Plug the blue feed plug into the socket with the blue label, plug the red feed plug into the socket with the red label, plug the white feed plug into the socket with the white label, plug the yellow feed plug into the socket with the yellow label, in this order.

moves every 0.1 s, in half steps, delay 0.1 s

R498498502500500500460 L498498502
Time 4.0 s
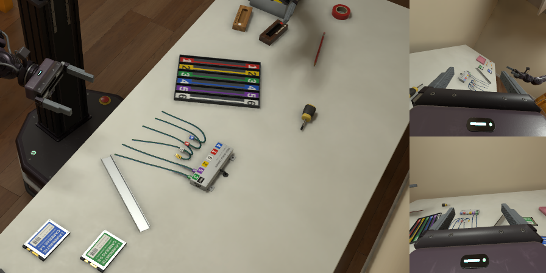C550 R450819544593507465464505407110e342752584 L569805621469507405413458525110e534751729

R500498502502500500460
R504498503504500501460
R517502507516502501500
R533506510530504501500
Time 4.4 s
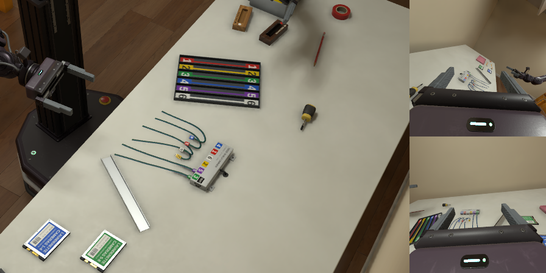C550 R451819545593509465464508407105e342752584 L569805621469507405413458525110e534751729

R552516515548508502460
R569530522564512505460
R581542526574516507460
R585550527578522505460
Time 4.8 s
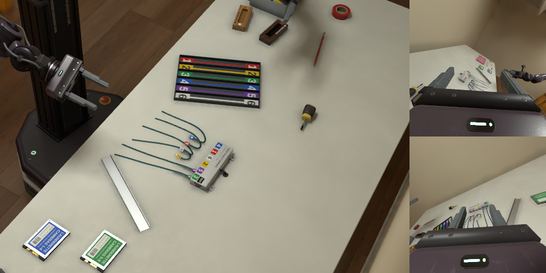C550 R464825548590525465457543421047e345755584 L569805621469507405413458525110e534751729

R587556527578528505500
R589558527576532507500
R589558527574536509500
R587558527571540510500
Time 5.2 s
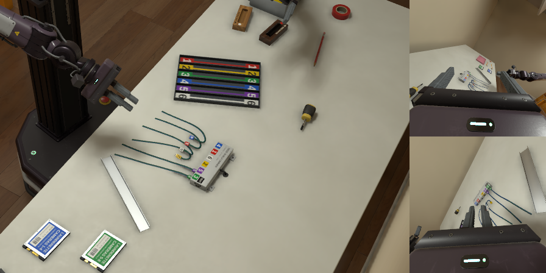C550 R484837554581549467442575469014e356772589 L569805622469507405413458525110e534751729

R587558527569546510500
R587556527565550509500
R585556527561552511500
R581554524557552512500
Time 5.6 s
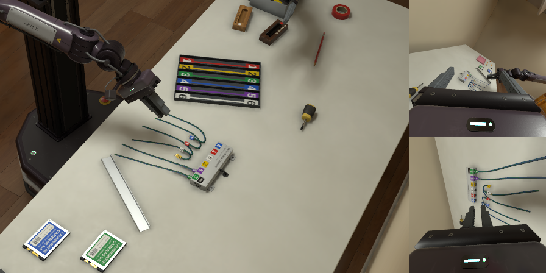C550 R504851559566570472437571531014e380787598 L569805622469507405413458525110e534751729

R569548522547548510500
R553538519533538508500 L496498499
R532524512521526506500
R513512506511514504500
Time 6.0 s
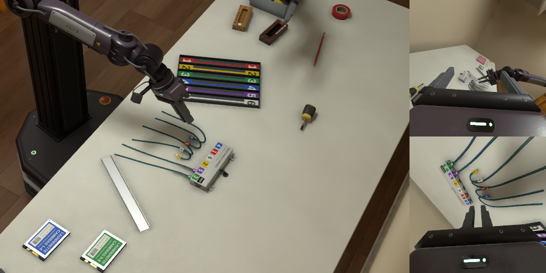C550 R519861564552582477450551570014e406792606 L570805622469507405413458525110e534751730

R502504500
hold
R496498499500500500500
hold
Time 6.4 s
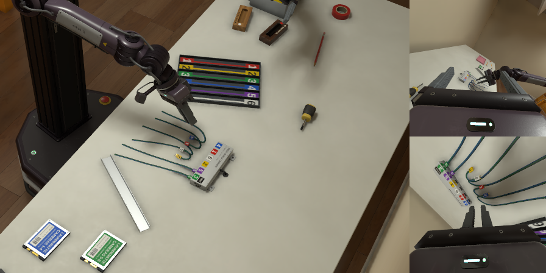C550 R520862564550584478452548574014e411791606 L569805622469507405413458525110e534751730

R498498500
hold
hold
R494496499
hold
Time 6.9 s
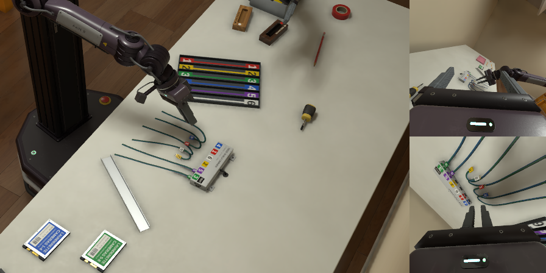C550 R521862564549584478452548574014e411791606 L569805622469507405413458525110e534751730

hold
hold
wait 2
Re507504505
L496496499
